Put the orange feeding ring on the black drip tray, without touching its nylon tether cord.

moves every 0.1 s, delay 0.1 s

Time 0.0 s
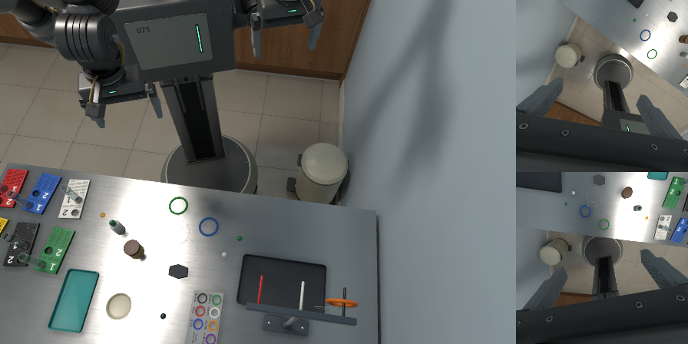C563 R431655360500600500402500479110e375591391 L513639393500600500402500479110e531582454

hold
R500502500 L500502500
R500507500e500508500 L500507500e500508500
R500515500e500516501 L500515500e499516500
R500523500e500523500 L500523500e500523500
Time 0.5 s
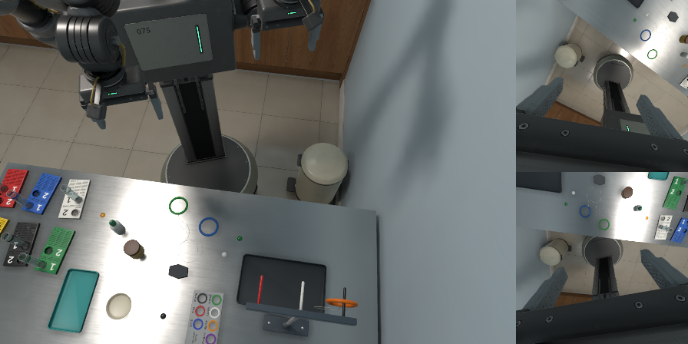C563 R431657360500600500402500479110e375592390 L513641393500600500402500479110e531583454

R500528500e498525497 L500528500e505525500
R500527500e498525496 L500527500e506525499
R500524500e499523498 L500524500e503523499
R500521500e500522500 L500522500e500522500
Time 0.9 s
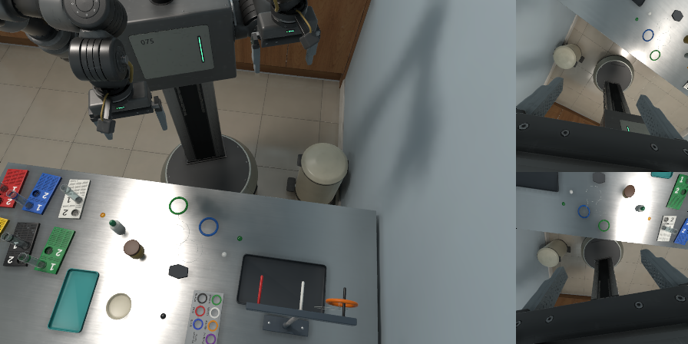C563 R431668360500600500402500479110e375601389 L513652393500600500402500479110e533592454

R499522501e499522500 L500522501e500522500
R499522501e500522501 L499522501e499523500
R500523500e500523500 L499522500e500523500
R501522500e501522500 L500522500e499522500
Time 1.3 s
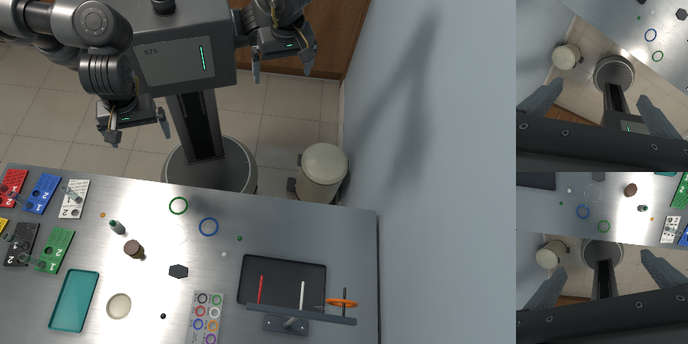C563 R431677360500600500402500479110e374610389 L513661393500600500402500479110e533601454

R500522500e500522500 L501522500e500522500
R500518500e501520503 L500518500e495520501
R500511500e503515505 L500511500e492515502
hold
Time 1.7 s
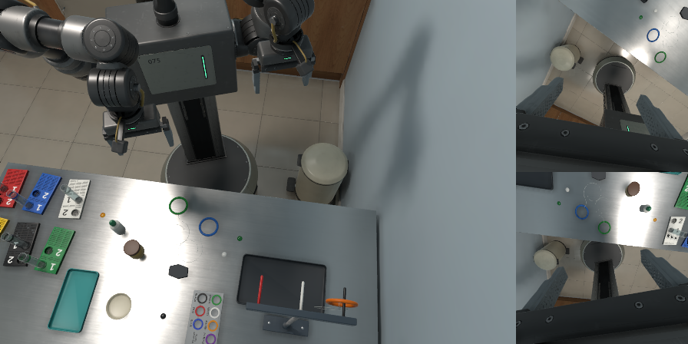C563 R432685360500600500402500479110e375619390 L513669393500600500402500479110e532610454

hold
hold
L500501500
hold
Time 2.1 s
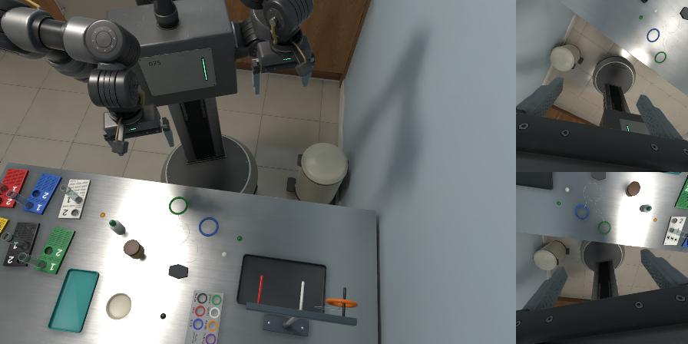C563 R431685360500600500402500479110e375621391 L513669393500600500402500479110e531612455

L500501499500500500482
L502502495499501500500e501500501
L505504489497502499500e504502499
L510507479494504498500e510505495
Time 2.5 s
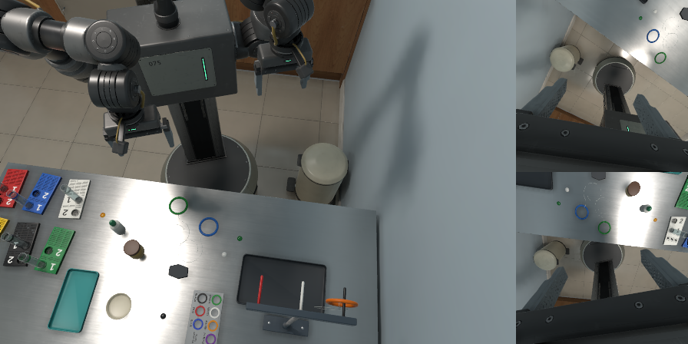C563 R431685360500600500402500479110e375621391 L514670392500600499402500480093e531612454

R500500500 L514511469491505498500e516509490
L518514459488507497500e520511487
L520516452486508496500e521514484
L521517449485509496500e523516480
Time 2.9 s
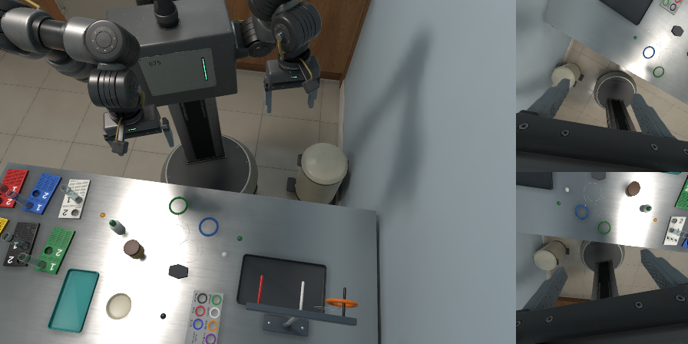C563 R431685360500600500402500479110e375621391 L519674379503599486401502488092e536614451

L521517448485509495500e526521475
L520516447484509494500e525522475
L520516446484509494500e522523475
L519516446485509493500e520523476
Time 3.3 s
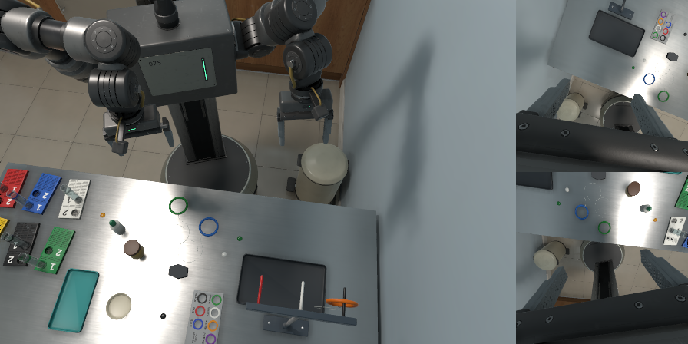C563 R431685360500600500402500479110e375621391 L527681358507594466400507499092e545622441

L518516447485508493500e519525474
L517516446484508492500e518527474
L517515446484508492500
L517514445484508491500
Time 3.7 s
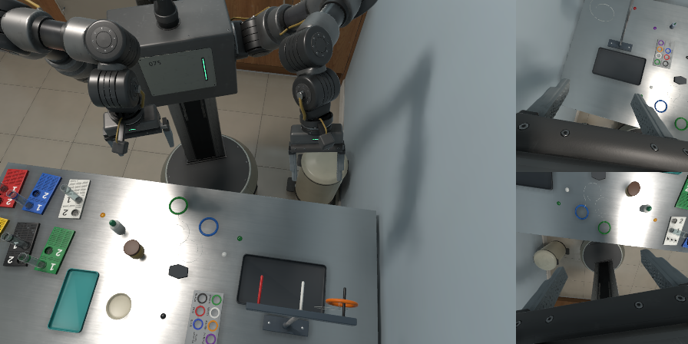C563 R431685360500600500402500479110e375621391 L535687337511584448402517508092e552631431

L516514445485507491500
L514514445485507490500
L513514446485507490500
L512513448485507490500
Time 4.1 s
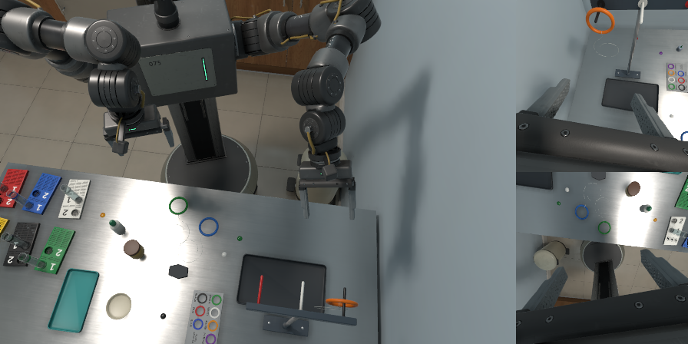C563 R431685360500600500402500479110e375621391 L541693315514571431406532513092e554640421

L511512451486506491500e506531476
L509509458487504492500e506531478
L507508465489503493500e503526481
L504505475492503494500
